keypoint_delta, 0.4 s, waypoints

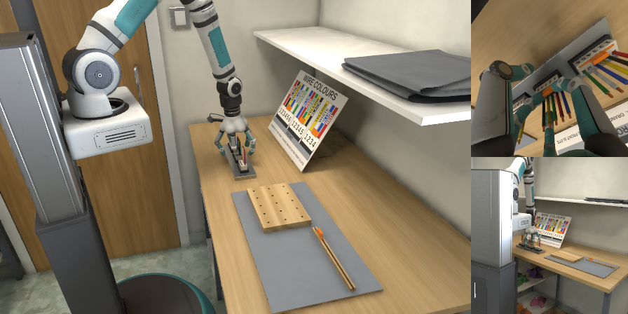R -18 572 1112, 7 100 4, 98 -7 17, 94, tips 0 -54 147, 17 -4 145, 33 45 147, -32 45 146, -17 -3 145. Base. Camera 630, -2 48 88, 100 4 0

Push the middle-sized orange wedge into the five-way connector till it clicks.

R502496501504499499496501497t500500500i496499500m499500500r500500500l505499500 B501499500
